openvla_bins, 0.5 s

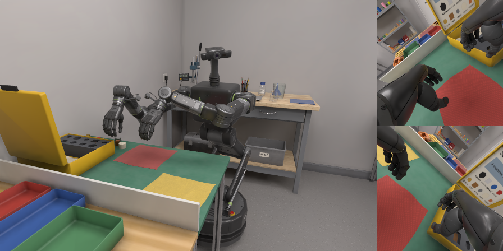R -366 36 1215, -1 96 28, -21 27 -94, 46, tips 15 16 124, 21 77 125, 4 77 125, -12 78 122, -28 80 109. L -207 48 1183, -14 93 35, 50 -24 83, 45, tips 15 -17 124, 21 -77 125, 4 -77 125, -13 -78 122, -28 -79 109. Base. Camera 1307, 2 -96 -29

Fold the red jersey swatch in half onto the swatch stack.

141 133 141 127 130 125 152 128 122 128 128 134 128 128 133 128 128 134 128 128 134 128 140 135 135 125 129 126 148 128 134 128 128 122 128 128 123 128 129 123 128 128 122 128 128 128 128
